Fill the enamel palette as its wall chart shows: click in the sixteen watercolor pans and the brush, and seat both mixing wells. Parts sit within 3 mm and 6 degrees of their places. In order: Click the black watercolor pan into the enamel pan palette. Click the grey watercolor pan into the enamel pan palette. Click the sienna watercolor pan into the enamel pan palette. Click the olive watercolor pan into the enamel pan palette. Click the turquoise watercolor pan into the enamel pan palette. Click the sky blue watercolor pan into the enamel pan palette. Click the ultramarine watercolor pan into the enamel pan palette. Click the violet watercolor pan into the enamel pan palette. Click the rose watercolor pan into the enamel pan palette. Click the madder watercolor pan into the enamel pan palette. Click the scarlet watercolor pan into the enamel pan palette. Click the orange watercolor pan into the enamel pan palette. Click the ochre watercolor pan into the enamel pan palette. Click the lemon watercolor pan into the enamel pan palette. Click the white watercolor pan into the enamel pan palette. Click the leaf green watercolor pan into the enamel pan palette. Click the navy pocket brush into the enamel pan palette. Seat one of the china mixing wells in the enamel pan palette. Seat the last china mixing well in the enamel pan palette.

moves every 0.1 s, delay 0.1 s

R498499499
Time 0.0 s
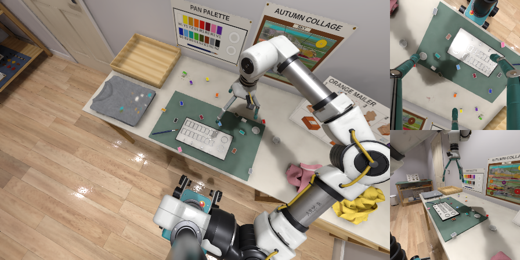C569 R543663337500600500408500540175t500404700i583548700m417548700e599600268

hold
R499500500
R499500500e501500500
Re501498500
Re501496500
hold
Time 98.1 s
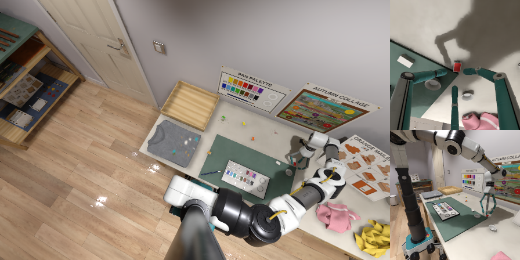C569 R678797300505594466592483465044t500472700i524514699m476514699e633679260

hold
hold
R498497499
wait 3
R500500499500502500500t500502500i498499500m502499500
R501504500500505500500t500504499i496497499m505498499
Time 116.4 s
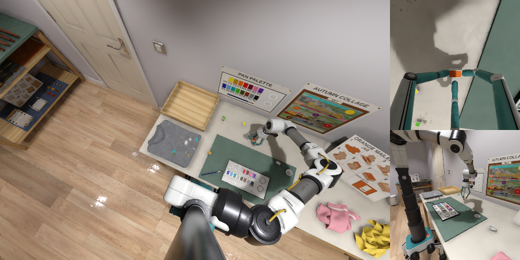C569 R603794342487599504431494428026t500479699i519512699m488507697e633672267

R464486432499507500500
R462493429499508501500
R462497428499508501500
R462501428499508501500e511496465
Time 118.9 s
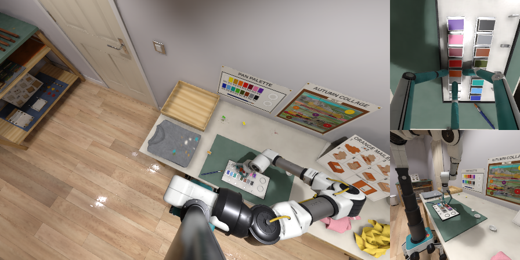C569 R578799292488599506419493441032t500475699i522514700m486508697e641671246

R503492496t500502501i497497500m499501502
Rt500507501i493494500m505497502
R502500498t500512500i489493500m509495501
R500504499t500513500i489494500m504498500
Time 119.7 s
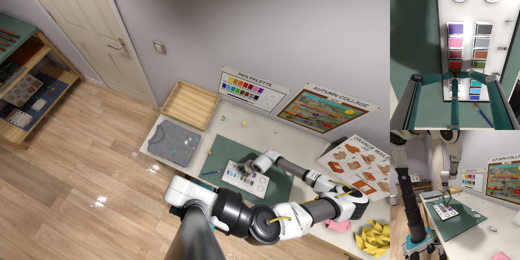C569 R580798292488599506419493441009t500489699i510506699m491505700e642670244

hold
R498509497
Ri497497500
hold
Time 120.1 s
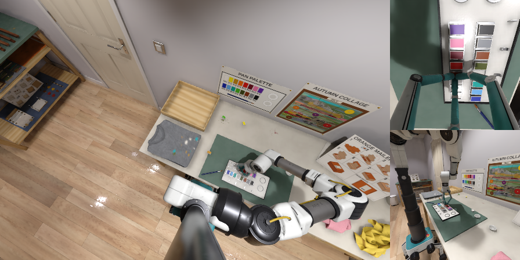C569 R580798293488599506419494441001t500492697i506505697m496502698e642670244

hold
R497501497
R496494497e502495496
R493490499t500500501i500498501m500501500e502493499
R489486503t500496501i504502501m496503501
R478483511t500488502i511506502m488507502
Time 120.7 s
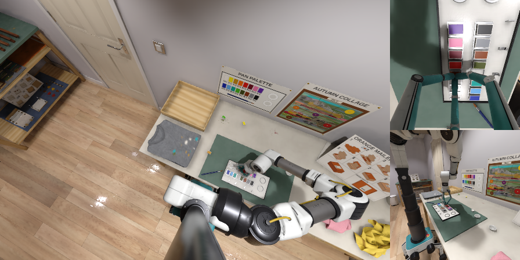C569 R579797292488599506419493441000t500492698i506503698m495502698e641670244

R464483520500501500500t500495501i505503501m494504501
R450486529t500494501i507504501m492504501e486509545
R439490535500502500500t500492500i508505500m492505500e478514558
R433493538t500487500i511506500m489506500e471517564
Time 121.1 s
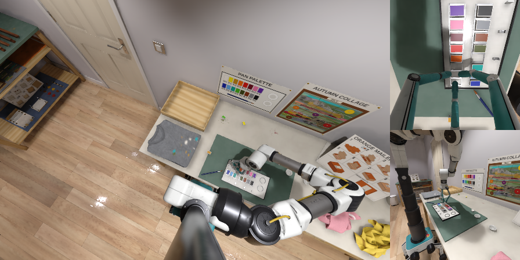C569 R569792298488599506419493442019t500484699i513508699m487508699e639670253

R431496539500502500500t500491500e465519564
R431498538e461520560
R431500538i501501500e457521556
R432502539501502501500e453520552
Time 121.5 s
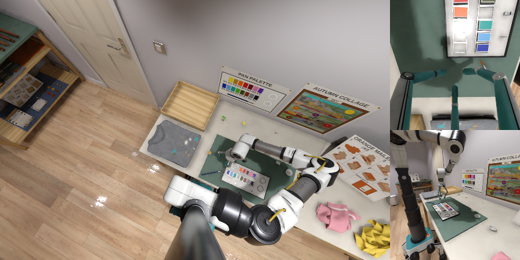C569 R548791310488599505418493443043t500472700i524514700m476514699e628677275

R434505537
R443508532501502500500
R455512525
R471514515
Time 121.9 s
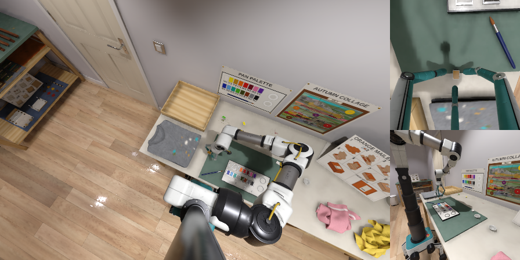C569 R526792322488599506417493445043t500472700i524514700m476514699e612684291

R485513508
R494509502
R498504501
hold
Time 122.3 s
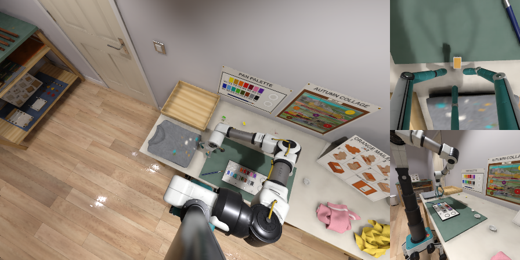C569 R520797326488599506417493445043t500472700i524514700m476514699e605688295

hold
R498495499t500498500i502501500m499501500
R499490499500498500500t500497500m498501500
R499486498500491500500i502501500m498501500
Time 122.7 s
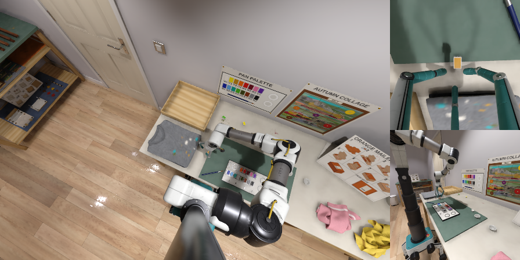C569 R519796326488599506417493445046t500470700i526515700m475515699e605688295

R500485497500483500500t500498500i502501500m498501500e505485504
R501489496500473500500i502501500m498501500e503485505
R501494495500465500500t500499500e502485506
R501498494500459500500e499488506
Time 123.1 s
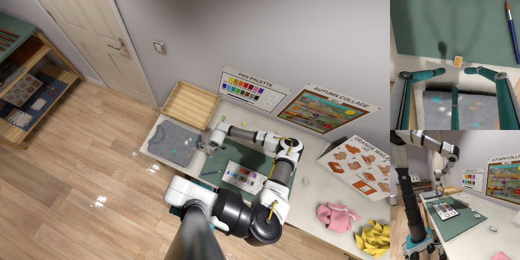C569 R520792325486599503434493425051t500468700i528516700m472516700e606683297

R501499494500457500500e498489506
R502499493500456500500
R502499493500455500500
R503499493500455500500
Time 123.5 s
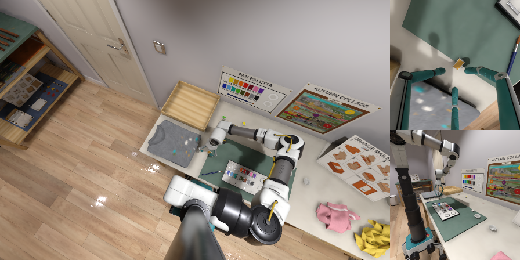C569 R521793323486599497473493404051t500468700i528516700m472516700e605681298

R503499494500455500500
R504500494500456500500
R504501494500457500500
R503504495500463500500
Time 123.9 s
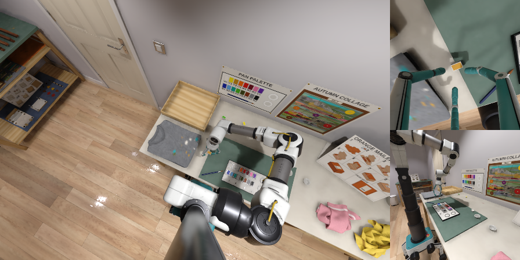C569 R522793320489599491524493403051t500468700i528516700m472516700e603678300

R502508496500471500500
R501511498500481500500
R500511498
R499508499
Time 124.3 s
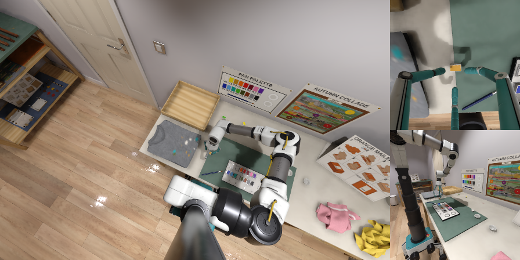C569 R524796319493599488554493416051t500468700i528516700m472516700e601679302

R499504499500499499500e498500502
hold
hold
R499499500500500500500
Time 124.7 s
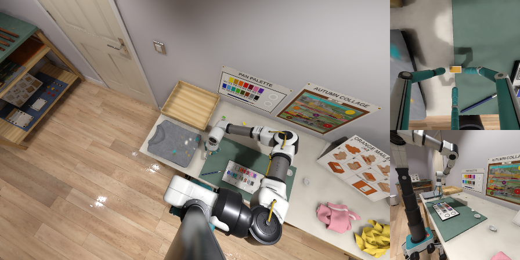C569 R524797319494599487555493417051t500468700i528516700m472516700e600679302

hold
hold
hold
R499504499
R499509499t500502500i498499500m502499500
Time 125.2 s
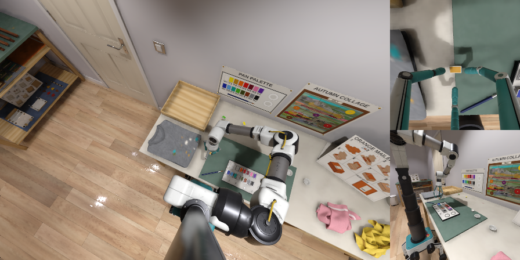C569 R524797319493599487555493417051t500468700i528516700m472516700e600679303

R499512498t500505499i494497499m506497499
R499511499t500502500i498499500m502499500
R499508499t500506500i495497500m505497500
R499504500t500510500i492495500m508495500
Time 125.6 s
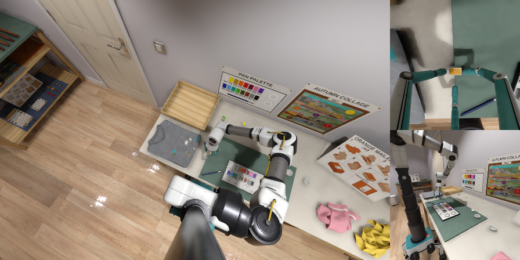C569 R524801319493599487555493417044t500471699i524514699m476514699e599682302

Rt500503499i495497499m505497499
R499500500t500500501i500499500m501500500
Rt500499500i501500500m502499500
Rt500506499i496497499m505497499
